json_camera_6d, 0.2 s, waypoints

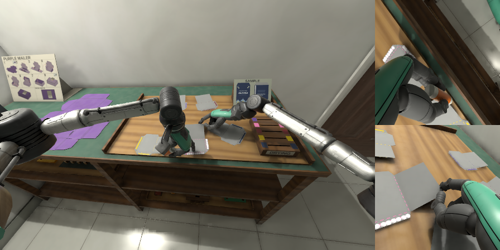R 106 29 594, -23 78 59, -68 -56 47, 0, tips 33 78 95, 29 110 121, 5 40 64, -10 38 59, -22 37 55. L -66 95 483, -56 47 68, -82 -42 -39, 12, tips 15 -31 124, 21 -59 127, 4 -58 126, -21 -139 103, -20 -37 55. Base. Head 18 29. Camera 1206, -7 -74 -67
{"right": {"position": [0.106, 0.029, 0.594], "rotation": [-0.694, 0.295, -0.657, -0.684, -0.557, 0.472], "gripper": 0.000, "thumb": [0.033, 0.078, 0.095], "index": [0.029, 0.110, 0.121], "middle": [0.005, 0.040, 0.064], "ring": [-0.010, 0.038, 0.059], "little": [-0.022, 0.037, 0.055]}, "left": {"position": [-0.066, 0.095, 0.483], "rotation": [-0.105, 0.776, -0.621, -0.821, -0.420, -0.386], "gripper": 0.012, "thumb": [0.015, -0.031, 0.124], "index": [0.021, -0.059, 0.127], "middle": [0.004, -0.058, 0.126], "ring": [-0.021, -0.139, 0.103], "little": [-0.020, -0.037, 0.055]}, "base": [0.000, 0.000, 0.000], "head": [0.315, 0.511]}

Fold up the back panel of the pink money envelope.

{"right": {"position": [0.105, 0.029, 0.579], "rotation": [-0.694, 0.293, -0.657, -0.683, -0.557, 0.473], "gripper": 0.000, "thumb": [0.033, 0.078, 0.095], "index": [0.029, 0.110, 0.121], "middle": [0.005, 0.040, 0.064], "ring": [-0.010, 0.038, 0.059], "little": [-0.022, 0.037, 0.055]}, "left": {"position": [-0.067, 0.098, 0.486], "rotation": [-0.109, 0.765, -0.635, -0.805, -0.442, -0.395], "gripper": 0.000, "thumb": [0.017, -0.043, 0.121], "index": [0.021, -0.051, 0.124], "middle": [0.004, -0.053, 0.123], "ring": [-0.021, -0.142, 0.101], "little": [-0.020, -0.037, 0.055]}, "base": [0.000, 0.000, -0.001], "head": [0.315, 0.511]}
